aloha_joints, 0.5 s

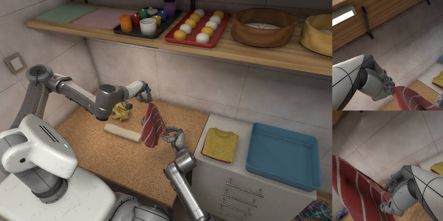R joints 12 34 -36 129 12 -42 102, 567 -57 994, 21 92 -34, 98 -22 0, 25, tips 15 29 135, 26 71 135, 7 71 135, -11 44 71. L joints 89 57 -80 138 29 -79 102, 591 29 1183, 40 -18 -90, -88 18 -43, 0, tips 17 -40 135, 26 -51 135, 8 -51 135, -11 -47 60. Torso joints 748. Base. Camera -28 -374 1806, 64 33 -69, 41 -91 -5
[1.549, 0.988, -1.404, 2.412, 0.505, -1.374, 1.779, 0.00, 0.017, -0.040, 0.135, 0.026, -0.051, 0.135, 0.008, -0.051, 0.135, -0.011, -0.047, 0.060, 0.214, 0.588, -0.625, 2.245, 0.213, -0.732, 1.774, 0.25, 0.015, 0.029, 0.135, 0.026, 0.071, 0.135, 0.007, 0.071, 0.135, -0.011, 0.044, 0.071, 0.748, 0.000, 0.000, 0.000]

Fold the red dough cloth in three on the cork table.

[1.550, 0.988, -1.404, 2.412, 0.505, -1.375, 1.779, 0.00, 0.019, -0.060, 0.127, 0.023, -0.043, 0.131, 0.006, -0.042, 0.130, -0.011, -0.046, 0.061, 0.214, 0.588, -0.625, 2.245, 0.213, -0.732, 1.774, 0.07, 0.017, 0.039, 0.135, 0.026, 0.062, 0.135, 0.007, 0.061, 0.135, -0.011, 0.044, 0.071, 0.748, 0.000, 0.000, 0.000]
